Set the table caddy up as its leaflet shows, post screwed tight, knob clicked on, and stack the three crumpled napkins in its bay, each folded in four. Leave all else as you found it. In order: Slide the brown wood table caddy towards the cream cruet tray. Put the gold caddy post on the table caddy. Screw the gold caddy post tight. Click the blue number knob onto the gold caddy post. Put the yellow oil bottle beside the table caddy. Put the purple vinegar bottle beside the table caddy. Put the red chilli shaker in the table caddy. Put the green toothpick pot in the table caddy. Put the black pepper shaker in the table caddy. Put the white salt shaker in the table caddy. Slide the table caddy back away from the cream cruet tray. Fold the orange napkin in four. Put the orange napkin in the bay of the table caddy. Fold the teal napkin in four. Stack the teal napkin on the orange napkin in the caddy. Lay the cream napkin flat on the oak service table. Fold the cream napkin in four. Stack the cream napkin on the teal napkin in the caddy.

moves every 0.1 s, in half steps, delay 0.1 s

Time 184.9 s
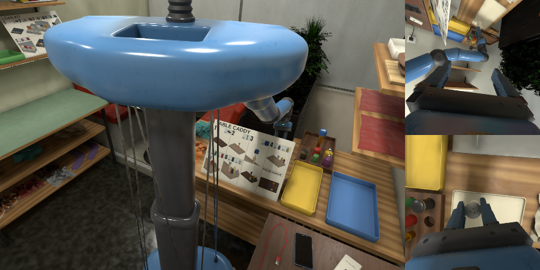C534 R620706531492592462402500519036e581632489 L530622544583553484519500598094e458645499

R537496498500464500500
R534494499501466498500
R536492499501466498500
R537494498500466500500
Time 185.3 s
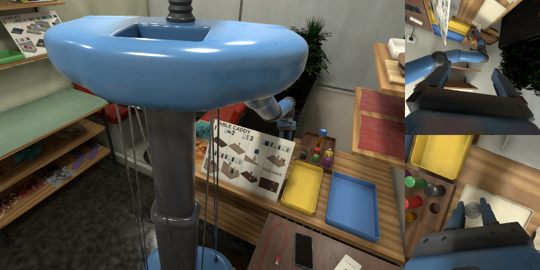C534 R628705531503592461400500492036e583630490 L530622544583553484519500598094e458645499

R536494499500466500500
R536496499500466500500
R536496499500466500500
R536494499500466500500
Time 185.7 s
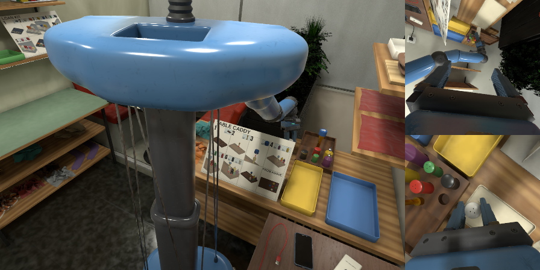C534 R637704531514592463407499463036e584630489 L530622544583553484519500598094e458645499

R536494499501466498500
R536494499501466498500
R534494499500466500500
R534496499500466500500
